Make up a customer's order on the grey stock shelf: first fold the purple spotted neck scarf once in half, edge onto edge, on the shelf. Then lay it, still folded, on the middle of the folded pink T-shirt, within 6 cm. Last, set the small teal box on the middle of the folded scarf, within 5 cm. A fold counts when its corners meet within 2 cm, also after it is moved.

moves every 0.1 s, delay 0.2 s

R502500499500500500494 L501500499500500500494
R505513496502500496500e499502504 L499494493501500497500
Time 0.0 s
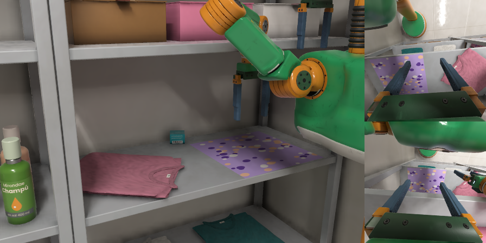C517 R590522501500600500411500454080e637485504 L545566476499600500411500454080e521498432

R509533491505500490488e494505510 L497484483504500493494
R511544487507500487500e488506511 L495478476505500491500
R511544486507500486500e482507509 L494476473505501490500
R509531490505499489500e483505504 L496482479503501492500
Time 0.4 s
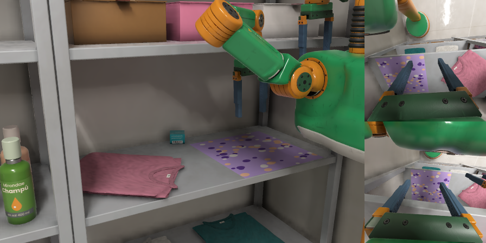C517 R593532499509599505412511454080e636486506 L544561472506600504412508453068e518504425

R505513496e491503501 L499493490
hold
R504500502
hold
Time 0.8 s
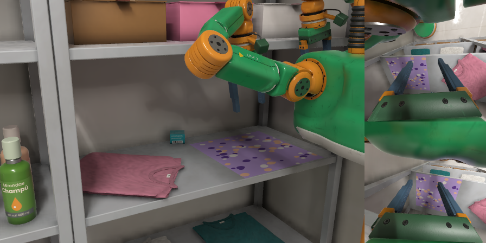C517 R595543495522597512414525455068e630488508 L541556464516598509413518455068e514518418

hold
hold
hold
hold
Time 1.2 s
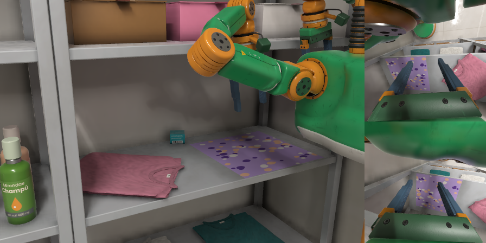C517 R596543496521597511414524454068e630488508 L542555465515599508413517454068e514517418

hold
hold
hold
R503500499 L503499499
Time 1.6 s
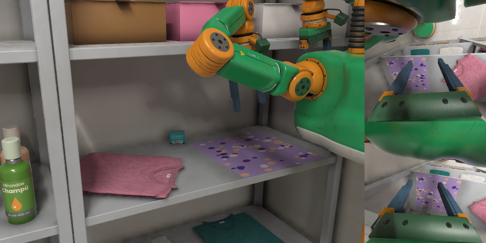C517 R595543496521597511414524454068e630488508 L542555465515598508413517454068e514517418

L503499499
hold
L502500500
hold
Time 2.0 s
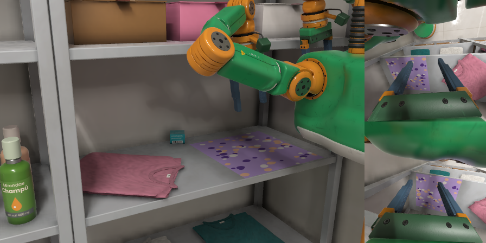C517 R596543496521597511414524454068e631488508 L542555465515598508413517454068e514517418

hold
R502502499 L502502499
R502506499e499505500 L502506499e499506500
R502511499e499511499 L502510499e500511500
R502515500e499517499 L501515500e500516500
R502519500e499520500 L501519500e500520500
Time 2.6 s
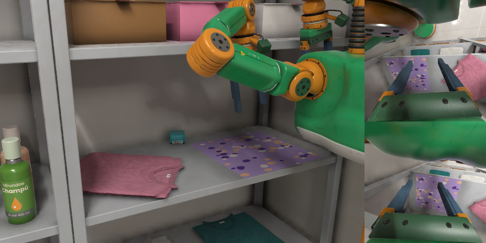C517 R596544496521597511414524454068e631488509 L543557465515599508413517454068e514518418

R501523500e499521500 L502523500e499523500
R501527499e498522501 L502527499e498526500
R502525499e499521501 L501524499e499524500
R502521499e499520500 L501520499e500521500
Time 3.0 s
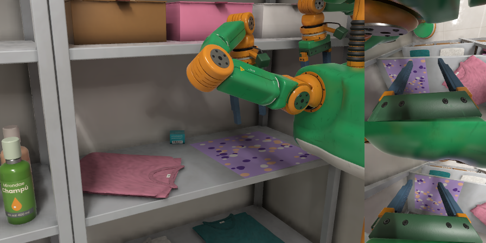C517 R596552496521597511414524454068e631497509 L542565465515598508413517454068e514526418

R502519499e499520500 L502519499e500520500
R502519500e499520499 L502519500e500519500
R502520500e499520499 L502519500e500520500
R501521500e499521500 L501521500e500521500
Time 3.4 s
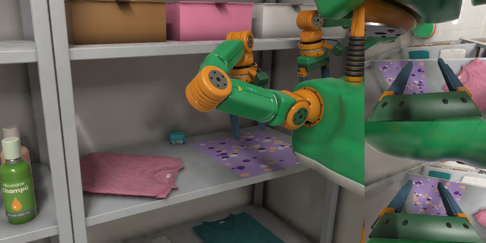C517 R596562495521597511414524454068e630506509 L542575465515598508413517454068e513536418

R501520499e499521500 L501520499e500521500
R501521499e499521500 L501520499e500521500
R502520499e499520499 L502520499e500521500
R502521500e499520500 L502521500e500521500
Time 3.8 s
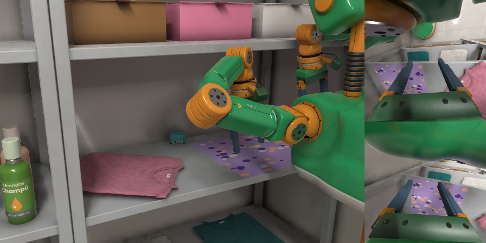C517 R596571496521597511414524454068e630515509 L542584465515598508413517454068e514545418

R502520500e499520500 L502520500e500520500
R502520500e499520500 L501520500e500521500
R501519499e499520499 L501519499e500520500
R501519499e499520499 L501519499e500520500
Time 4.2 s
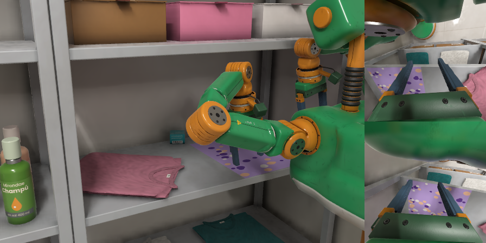C517 R596580496521597511414524454068e630523509 L543593465515598508413517454068e513554418

R502520499e499520499 L501519499e500520500
R502521500e499520500 L502520500e500520500
R501520500e499520500 L502519500e500520500
R501520500e499520500 L501520500e500520500
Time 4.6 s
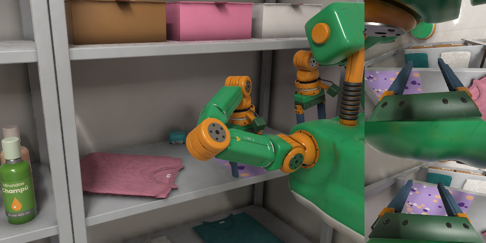C517 R596589495521597511414524454068e630532509 L542601465515598508413517454068e513563418

R502519499e499520499 L501520499e500520500
R502519499e499520499 L501519499e500520500
R501518500e499520499 L502517500e501519500
R501514500e499520498 L502514500e502516500
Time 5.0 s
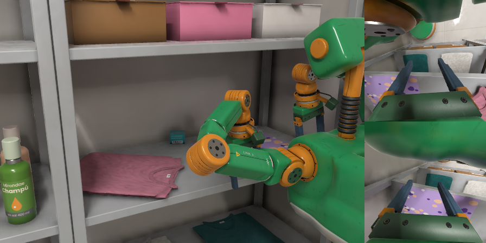C517 R596597496521597511414524454068e630541509 L542610465515599508413517454068e514571418

R502509500e499513498 L501509500e501511500
R502505499e499505499 L501504500
hold
hold
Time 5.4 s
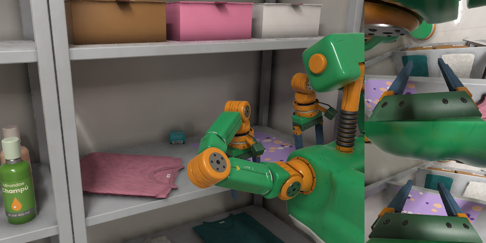C517 R596603496521597511414524454068e631549508 L542616465515598508413517454068e514578418

hold
R506502502500495496500 L498495505504506501497
R511503504499490492497 L495489510508513503495
R513503505499488491500 L494488513510516504500
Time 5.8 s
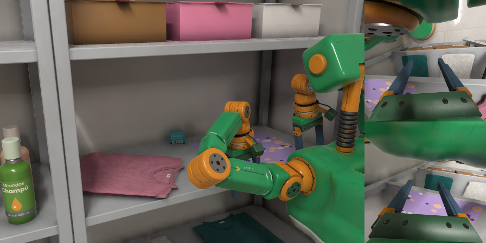C517 R596604496522597511415525454068e631549508 L542616465515598509412517455068e514578418

R512502505499488491500 L495490513511516504500
R512502506499488491500 L496491513511515503500
R511502506499488491497 L497491513511515503500
R511501507499488491500 L498493513510515504495
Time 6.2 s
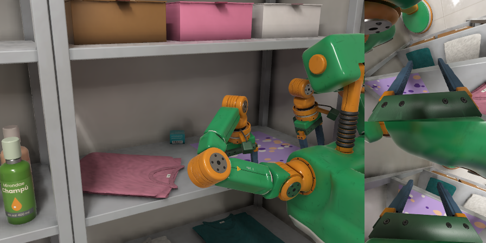C517 R601605498532593515429534439065e628550510 L539611470513597520404517480064e514578418

R510501508500488491500 L498493513510515504493
R510501508500488491500 L499493513510516504500
R509500508499488491500e496501499 L500494512511516504500
R508500509499488491500e497499497 L501495512511515503500
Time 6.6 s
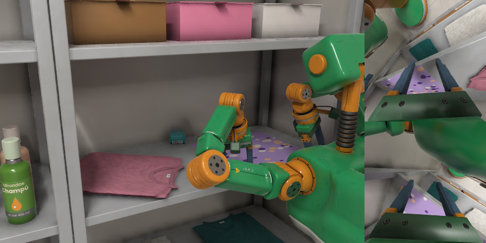C517 R605606501542589521446542427062e626552512 L538608476514594531401513505056e514579418

R508499509499489491496e497498495 L502495511510515503495
R507499509499489491500e498496493 L503496511510515504500
R507499510499488491500e498496492 L504497510511515504500
R507500511499488491500e498497493 L504498509511515503500
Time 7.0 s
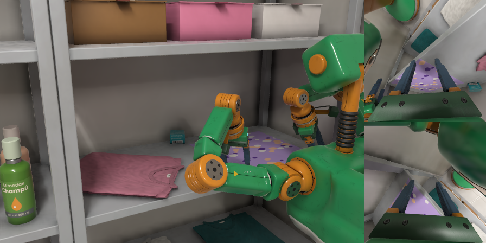C517 R608605506549583527466547419058e625552511 L537606481518590541405505530051e513581418

R506500512499488491500e498498495 L504498508510515503497
R507501513499488491500e499499498 L506500508510516504500
R508502513499488492497e499500500 L507501507510516504500
R508503514499488492497e500499499 L507502506510515503500
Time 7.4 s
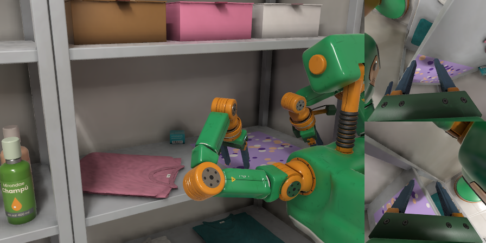C517 R610605511555576536488549414058e624551509 L538605486524584549414494551048e512586418

R508504515499488491500e500498497 L507504505510515503500
R508505515499488491500e500498497 L508505504510515504500
R508506515499488491500e501498497 L508506503510515504500
R508506515499488492500e501498496 L508506502510515503500
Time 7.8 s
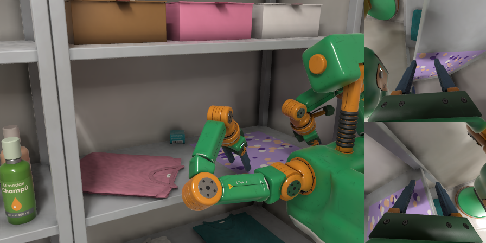C517 R613607517557569545511548413055e625550508 L541606488532577555429481568048e510592418

R507505515499488492500e501498497 L509506501510516503500
R506505515499488492500 L509506500510515504500
R505506515499489492500e499501500 L508506500510514504500
R504504509500493495500 L506504500506509502500
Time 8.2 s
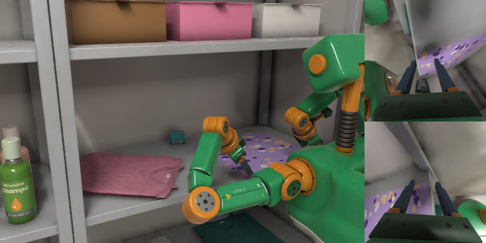C517 R616609524557562554533544416055e625550507 L544609489541571558448466578048e510600419

hold
hold
hold
hold
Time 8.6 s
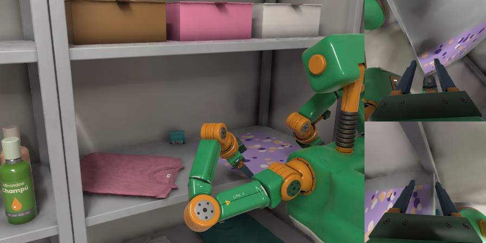C517 R616610528556558559542541419055e625550507 L546611490545568558457459581048e511606420

hold
R501500500 L500500499
hold
hold
L501500500
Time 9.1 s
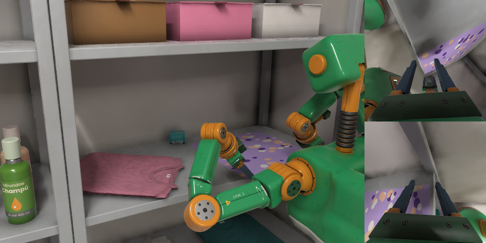C517 R616610528556558559542541419055e625550507 L545611489545568558457460581048e511606420

R501501500
hold
R502503500 L501502500
R504509501 L501507499
R505513503 L502510499
R504514503 L502510500
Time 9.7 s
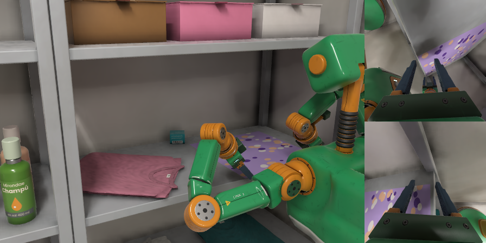C517 R616611528556558559542541419055e625550507 L545611490545568558457460581048e511606420

R504512502 L501509500
R503509501 L501508500
R502507501 L501507500
R501507500 L501506500
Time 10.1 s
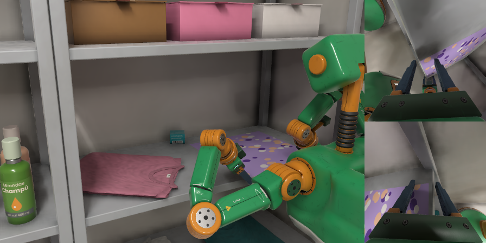C517 R618617529556558559542541419055e623552509 L545616490545568558457460581048e512611420

R501507500 L501504500
hold
hold
R501503499497500500494 L501503500498500500495
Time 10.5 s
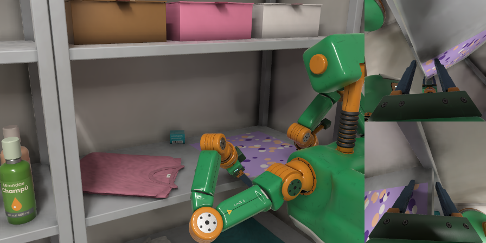C517 R618618529556557560542543420057e622552510 L545617489545567559457459580049e513614420

R501501497496500500488 L501502498498500500491
R502500497
R502500496498500500483 L502503497498500500495
R502500496 L502503496
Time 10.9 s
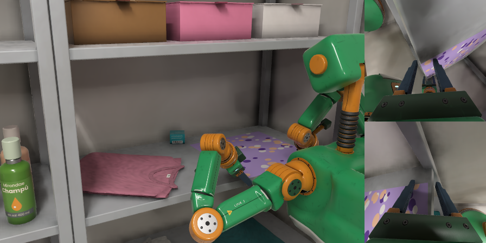C517 R618618529556557560542543420056e622552509 L545617489545567559457458580041e513614420

R503501496498500500490 L503503496498501500495
R503502497
R503502498498500501497 L503503499
hold
